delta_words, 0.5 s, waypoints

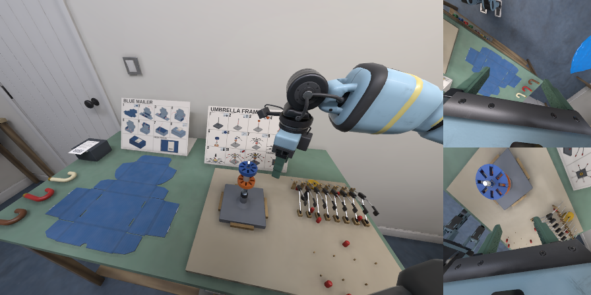R 168 288 311, 0 100 -1, 56 1 83, 67. L -513 64 76, 0 100 0, -98 0 -21, 110. Base. Head -12 36. Camera 1355, 0 59 81, 100 0 0

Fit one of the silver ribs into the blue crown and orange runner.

R right 62 down 38 away 13 ccw 49 close 48 L up 1 near 1 tipaway 0 B500500500
